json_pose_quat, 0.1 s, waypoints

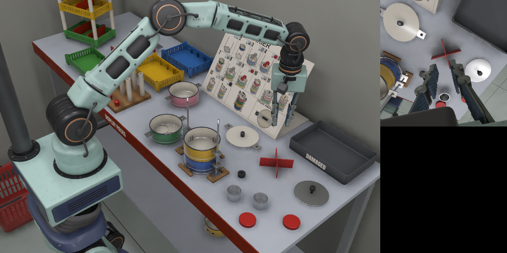R 603 -233 194, 1 1 -100, 69 -72 0, 26. Base. Camera -272 -879 1011, 48 61 -63, 78 -62 0
{"arm": {"position": [0.603, -0.233, 0.194], "rotation": [0.001, -0.928, -0.374, -0.007], "gripper": 0.026}, "base": [0.000, 0.000, 0.000]}

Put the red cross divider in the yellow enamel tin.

{"arm": {"position": [0.602, -0.234, 0.195], "rotation": [-0.001, -0.926, -0.379, -0.005]}, "base": [-0.001, -0.006, -0.001]}
